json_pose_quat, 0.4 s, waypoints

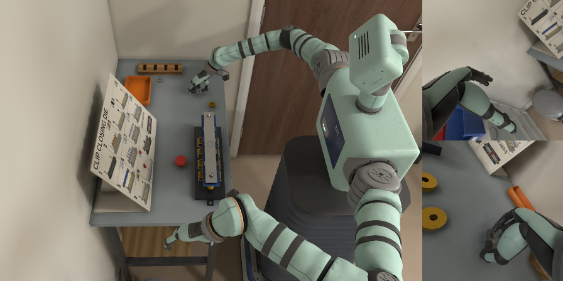R 462 -507 11, 0 0 -100, 97 26 0, 11, tips 14 23 90, 14 56 91, 5 37 55. L 498 320 324, 0 0 -100, -100 0 0, 81, tips 13 10 103, 18 -89 104, 3 -90 105. Base. Camera 504 681 1195, -6 -61 -79, -100 3 5
{"right": {"position": [0.462, -0.507, 0.011], "rotation": [0.001, -0.609, -0.793, -0.001], "gripper": 0.011, "thumb": [0.014, 0.023, 0.090], "index": [0.014, 0.056, 0.091], "middle": [0.005, 0.037, 0.055]}, "left": {"position": [0.498, 0.320, 0.324], "rotation": [0.000, 0.707, -0.707, -0.001], "gripper": 0.081, "thumb": [0.013, 0.010, 0.103], "index": [0.018, -0.089, 0.104], "middle": [0.003, -0.090, 0.105]}, "base": [0.000, 0.000, 0.000]}

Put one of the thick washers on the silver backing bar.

{"right": {"position": [0.445, -0.390, 0.089], "gripper": 0.008, "thumb": [0.014, 0.024, 0.089], "index": [0.015, 0.052, 0.090]}, "left": {"position": [0.498, 0.320, 0.323], "rotation": [0.001, 0.707, -0.707, -0.001]}}
